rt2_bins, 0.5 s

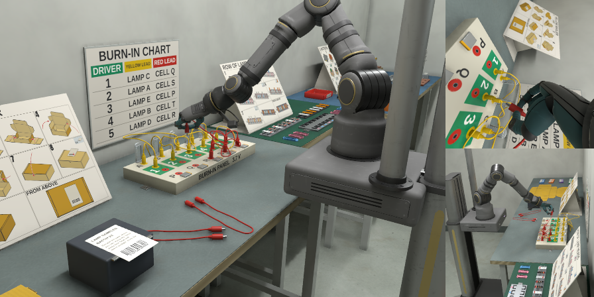R 552 78 139, 59 -37 -72, 59 80 7, 2, tips 15 28 90, 16 47 92, 6 38 53. Base. Camera -213 1069 499, 51 -80 -32, -84 -54 2

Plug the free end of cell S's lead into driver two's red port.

0 131 133 88 114 107 103 255 128 128 128 128 128 128 128 128 128 128 128 128
